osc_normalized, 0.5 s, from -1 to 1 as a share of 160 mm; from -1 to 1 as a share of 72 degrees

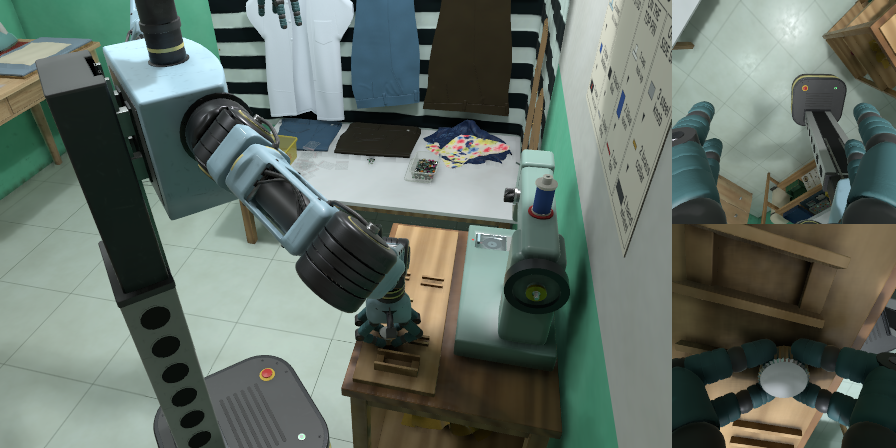R 275 -338 5, 0 0 -100, -87 49 0, 9, tips 19 -13 107, 19 13 107, -19 13 108, -19 -13 108. L 381 292 475, 0 0 -100, 0 -100 0, 112, tips 19 66 131, 19 -66 131, -19 -66 131, -19 66 131. Base. Camera -116 -927 819, 36 72 -59, 87 -48 -5

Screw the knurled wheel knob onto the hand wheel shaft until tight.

[0.025, -0.056, 0.339, 0.123, -0.041, -0.050, 1.00, 0.000, 0.000, 0.000, 0.000, 0.000, 0.000, 0.000, 0.000, 0.000, 0.000, 0.000, 0.000, 0.000, 0.000, 0.000, 0.000, 0.000, 0.000, -1.00, 0.000, 0.000, 0.000, 0.000, 0.000, 0.000, 0.000, 0.000, 0.000, 0.000, 0.000, 0.000, 0.000, 0.000, 0.000]
